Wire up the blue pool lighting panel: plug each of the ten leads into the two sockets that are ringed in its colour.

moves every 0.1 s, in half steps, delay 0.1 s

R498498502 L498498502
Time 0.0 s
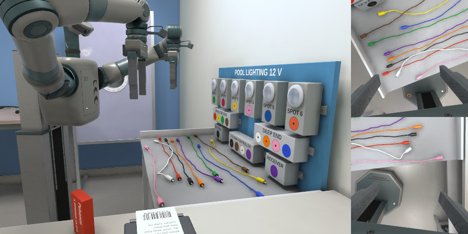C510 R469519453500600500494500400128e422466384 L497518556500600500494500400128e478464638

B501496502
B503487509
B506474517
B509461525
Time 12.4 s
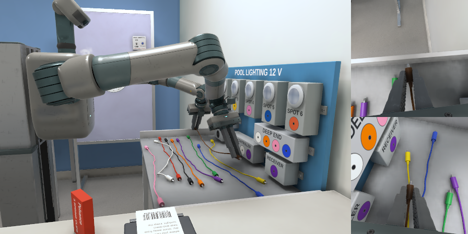C510 R557580475528586457408512463013e520484428 L527582606487587548596500526014e464501617

R391498429499510506500 L408488435
R388504420498510508500 L396496424500504502500e488482510
R389504418498510508500 L390498421e490472506
R387506416496510507500 L386500420500504502500e496474501
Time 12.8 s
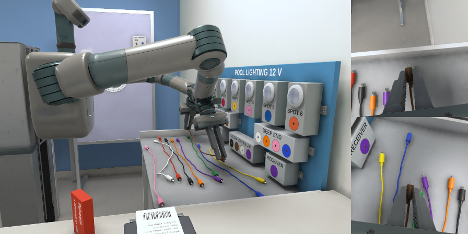C510 R540580465524586456406509467013e519481418 L513581596489586549597499524014e461498620

R385506416496512507500 L385502420
R385506416496512507500e494496445 L385504420500502502500e508484490
R387506416498512510500e492498445 L386504420500502502500e516478481
R387506416498512510500 L387504418500502502500e527482471
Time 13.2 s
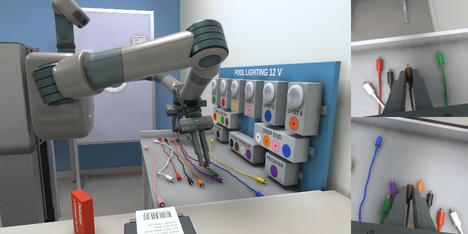C510 R522581452519587453404506472013e518480408 L495581584490586549597499522014e462494619

R389510418498512508500 L388506420500502502500e532496468
R400518425496510507500 L399514429500502502500e534512466
R415528438497508505500 L415528440500502502500
R440542456 L438542458
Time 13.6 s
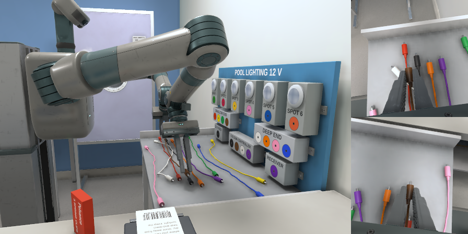C510 R506583439513587452403502478013e517482401 L479583571490586550598499521014e466495614

R461550473499504504500 L461552473
R480550487 L479550485
R491542494 L489544494
R495530497 L495530497
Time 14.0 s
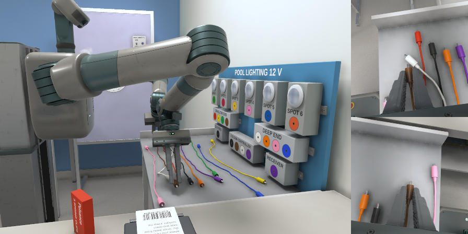C510 R500590435510587451402500480013e518489400 L473590567490586550598500520014e470501611

R496520499500500498510 L498520500500502500510
hold
hold
R500500500500500500500
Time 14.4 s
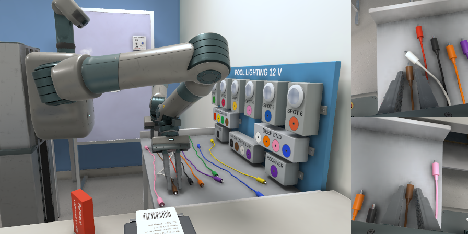C510 R499594434510586451402500480023e519491401 L472594567490586550598500520024e470503611

hold
hold
hold
hold
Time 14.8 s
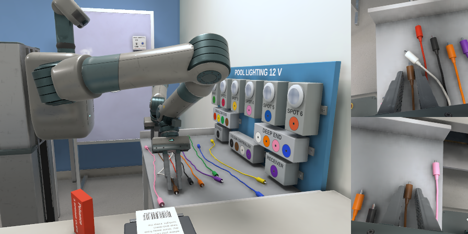C510 R500594434510586451402500480023e519491400 L472594567490586550598500520024e470503611

hold
L498500500
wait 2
R498492500 L498492500
R498484500 L498484500
R500472500 L500470500
R504460499500500500503 L504460499500500500503
R521452496 L517452496
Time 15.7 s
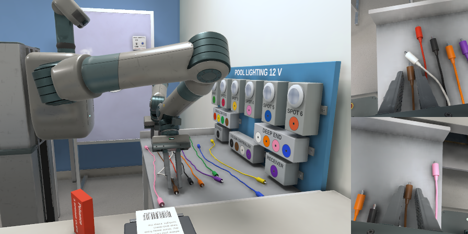C510 R500591434510587451402500480025e518488400 L473592567490586549598500520024e469501612

R542448493e484454472 L537450492500502500500
R574450490500498500500e481454465 L562452487500506500500e510458482
R598452484e480460461 L585456484500508500500e516460473
R616454482500496500500e480468461 L600460481500510500500e524466466
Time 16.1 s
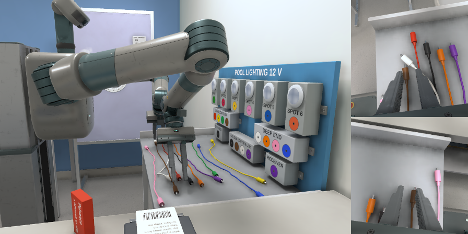C510 R507584434510587451402500480026e515481394 L479584566491586549598500518027e471495610

R627456481e483476466 L609462479500512500500e527472463
R631456480500496498500e487480475 L613462478500512498500e526476457
R633458482 L613464478500512498500
R631466482500496498500 L613470478500512498500
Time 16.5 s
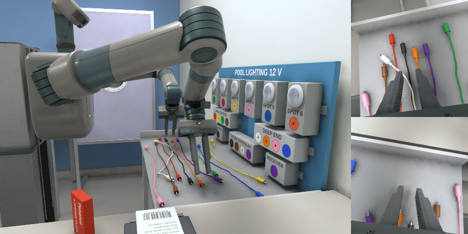C510 R528577431510587451402499478026e513478389 L497578563493586550599501512027e475490603

R629478481 L611482479500512498500
R627504483498496498500 L609502481500512498500
R622526484498496498500 L604522482500510498500
R614546486 L596540482498510498500
